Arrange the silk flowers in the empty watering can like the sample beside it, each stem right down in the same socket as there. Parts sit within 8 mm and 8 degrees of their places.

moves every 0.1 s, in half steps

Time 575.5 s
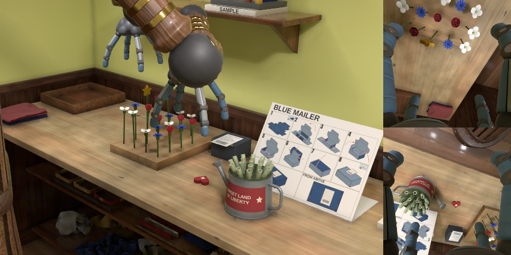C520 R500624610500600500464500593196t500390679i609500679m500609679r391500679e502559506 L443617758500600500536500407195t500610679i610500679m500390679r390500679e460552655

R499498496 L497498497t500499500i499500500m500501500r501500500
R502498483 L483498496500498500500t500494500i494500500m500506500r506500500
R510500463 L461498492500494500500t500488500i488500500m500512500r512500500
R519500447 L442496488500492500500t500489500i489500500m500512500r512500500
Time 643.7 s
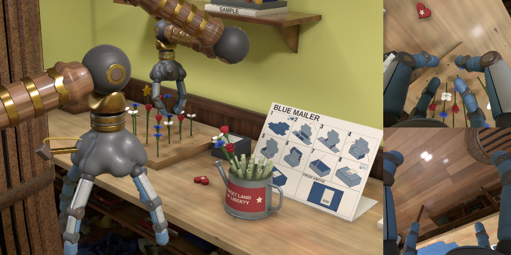C520 R466624462500600500549500587196t500390679i609500679m500609679r391500679e375572413 L479649709507599487442493419048t500534679i534500678m500466679r466500678e527574630

L412492564506470507500e478508580
L412492564506470507500e477504581
L412494564506472507500e472504580
L411494562505472505500e468502579
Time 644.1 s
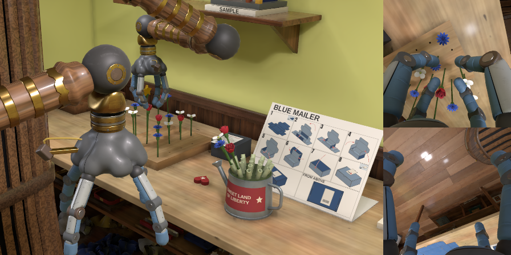C520 R466624462500600500549500587196t500390679i609500679m500609679r391500679e375572413 L460647723504600491462493408048t500534679i534500678m500466679r466500678e522575649

L412496564507470505500e464500579
L412500564508470507500e463500575
L417506559508470507500e461500568
L427510552507470505500e463498557
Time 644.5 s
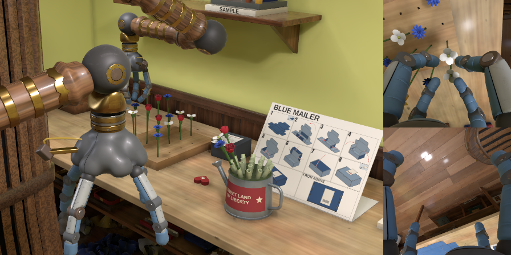C520 R466624462500600500549500587196t500390679i609500679m500609679r391500679e375572413 L441648737502600495484496401048t500534679i534500678m500466679r466500678e513575668

L451514537507476503500e475500536
L473516518505484503500
L489510504503492503500
hold
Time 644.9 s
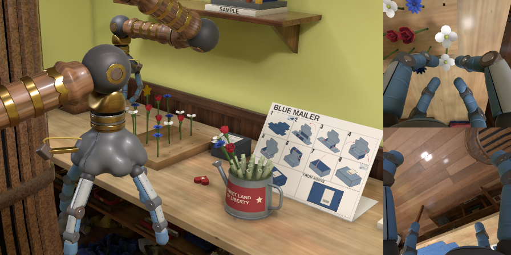C520 R466624462500600500549500587196t500390679i609500679m500609679r391500679e375572413 L433651743500600498498498400048t500534679i534500678m500466679r466500678e508575673

L500500500502500500500
hold
hold
L498512498
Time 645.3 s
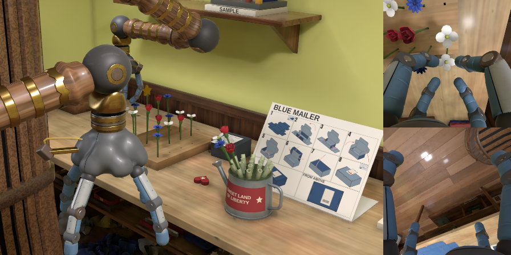C520 R466624462500600500549500587196t500390679i609500679m500609679r391500679e375572413 L434651743500600499498499400048t500534679i534500678m500466679r466500678e509575673

L500526498i499500500m500501500r501500500
L500538498
L500546498t500497500i498500500m500503500
L497552497t500498500m500502500e492514493
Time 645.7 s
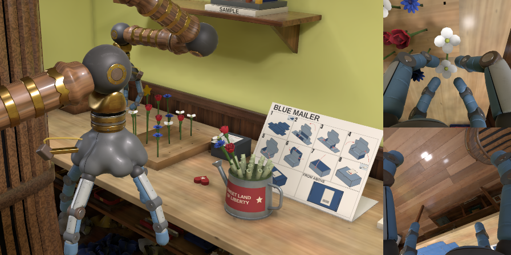C520 R466624462500600500549500587196t500390679i609500679m500609679r391500679e375572413 L434659743500600499498499400046t500533679i533500678m500467679r467500678e507579671

L498554498t500495498i494500498m500507497r506500498
L497552497t500496500i496500500m500504500r504500500
L497548495t500493501i494500501m500507501r506500501
L499540496t500490501i491500501m500509501r509500501
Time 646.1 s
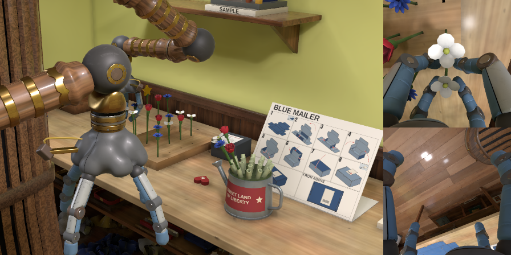C520 R466624462500600500549500587196t500390679i609500679m500609679r391500679e375572413 L434671742500600498498498400035t500527679i528500678m500472679r471500678e504583670

L500530498t500488500i489500500m500512500r511500500
L498516498t500494500i493500500m500506500r511500500
Lt500496500i495500500m500505500r505500500
Lt500499499i498500499m500502499r501500499
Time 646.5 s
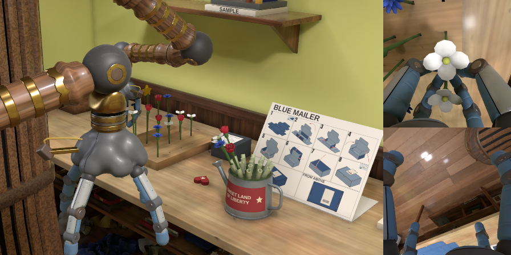C520 R466624462500600500549500587196t500390679i609500679m500609679r391500679e375572413 L434675742500600499498499400016t500517679i519500679m500482679r482500679e503585669

L498498498t500495498i494500497m500507497r505500497
Lt500498500i498500500m500503500r502500500
Lt500497501i497500501m500504501r503500501
Lt500497501i498500501m500503501r502500501
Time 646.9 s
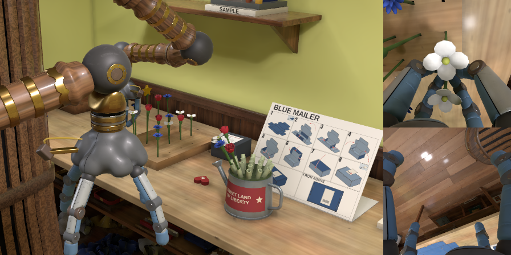C520 R466624462500600500549500587196t500390679i609500679m500609679r391500679e375572413 L434675742500600499498499400008t500514679i516500679m500486679r485500678e503585669

Lt500495500i496500500m500505500r504500500
Lt500495500i495500500m500506500r505500500
Lt500498500i495500500m500502500r505500500
Lt500500499i494500499r506500499
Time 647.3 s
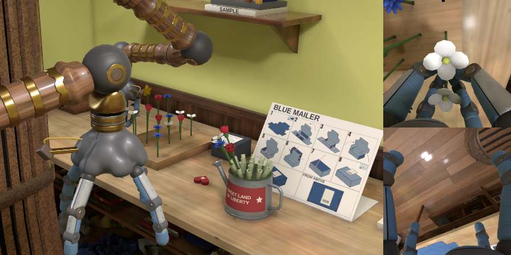C520 R466624462500600500549500587196t500390679i609500679m500609679r391500679e375572413 L434675742500600499498499400003t500511680i512500680m500488681r487500680e503585669

Lt500498499i498500499m500504498
Lt500493497i494500496m500510495r507500496
Lt500490496i490500494m500514493r509500494
Lt500492496m500512494
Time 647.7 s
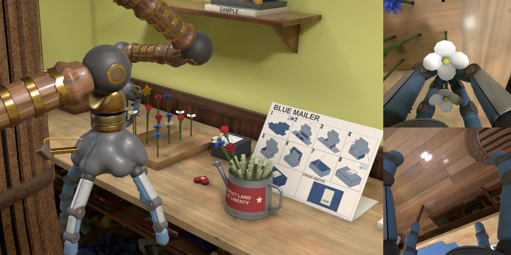C520 R466624462500600500549500587196t500390679i609500679m500609679r391500679e375572413 L434675742500600499498499400001t500510680i511500679m500490680r490499679e503585669

hold
L498490498r507501496e505490505
L498480500m500512493
L498468500
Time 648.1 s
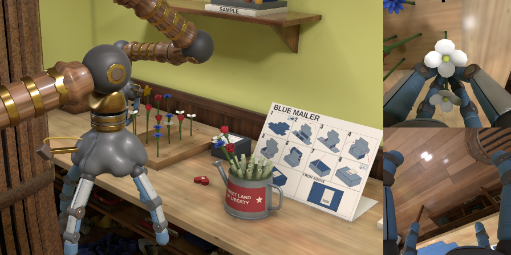C520 R466624462500600500549500587196t500390679i609500679m500609679r391500679e375572413 L434673742500600499498499400000t500510680i510500679m500490680r490500679e504583669

L498460500
L498456500
L496458501
L496474499
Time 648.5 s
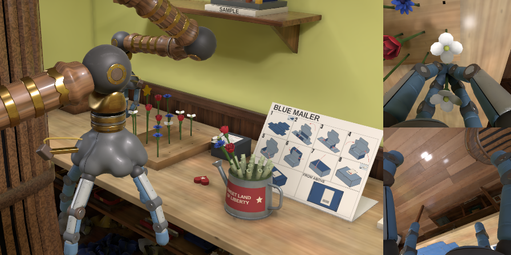C520 R466624462500600500549500587196t500390679i609500679m500609679r391500679e375572413 L434664742500600499498499400000t500510680i510500679m500490680r490500679e506581670

hold
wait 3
L498498498
L497498497
hold
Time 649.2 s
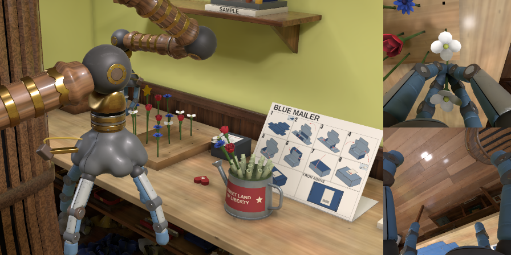C520 R466624462500600500549500587196t500390679i609500679m500609679r391500679e375572413 L434663742500600499498499400000t500510680i510500679m500490680r490500679e506580670

Lt500492495i491500495m501511494
hold
hold
L496476493498502502500e510488500
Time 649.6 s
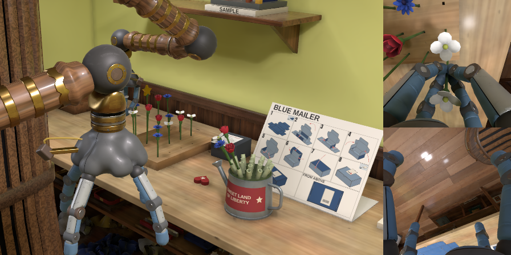C520 R466624462500600500549500587196t500390679i609500679m500609679r391500679e375572413 L434663742500600499498499400000t500509679i510500679m500490680r490500679e506580670

L498452482495504505500
L504438462493508508500
L510434441493510508500t500491495i489500494m501513493r508500496
L519436426493512506500t500490495i488500493m501514492r509500495e541490444
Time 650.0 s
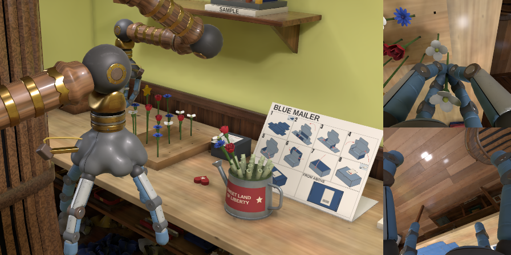C520 R466624462500600500549500587196t500390679i609500679m500609679r391500679e375572413 L435651734495600496493495400000t500509679i510500679m500490680r490500679e512578664

L528440422493512504500t500489494m501515491r510500494e544486437
L540446422493510504500e544484429
L549450422492510502500e545482423
L557454422493512497500e545480417
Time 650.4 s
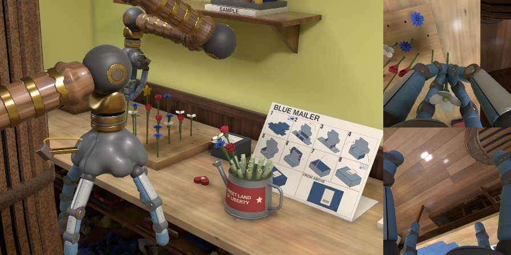C520 R466624462500600500549500587196t500390679i609500679m500609679r391500679e375572413 L444639717492599492484491402000t500509679i510500679m500490680r490500679e522575649

L561456423493512497500e543474413
L568458426495512497500e539470408
L570460428495512497500e535468405
L570462428495512495500e530466403
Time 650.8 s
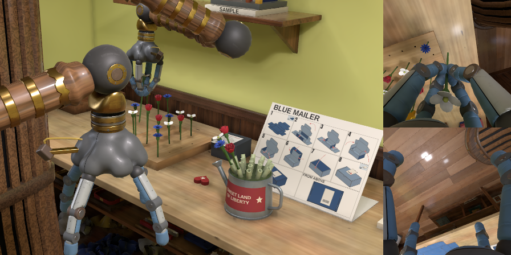C520 R466624462500600500549500587196t500390679i609500679m500609679r391500679e375572413 L459630700493599491475490404000t500509679i510500679m500490680r490499679e530569628

L570462428495512495500e526462400
L573464429495512495500r509501495e521458397
L573466429495510495500e514458395
L575466429496510493500e507456392
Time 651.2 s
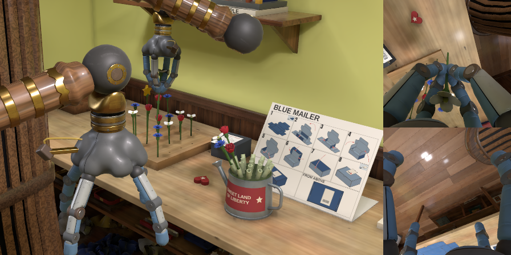C520 R466624461500600500549500587196t500390679i609500679m500609679r391500679e375572413 L475622684495599489466488407000t500509679i510500679m500490680r490500679e534561606

L575468431498512492500e501454389
L573470431498512492500e494454389
L573472429496512493500e488454388
L573472429498512492500e478454390
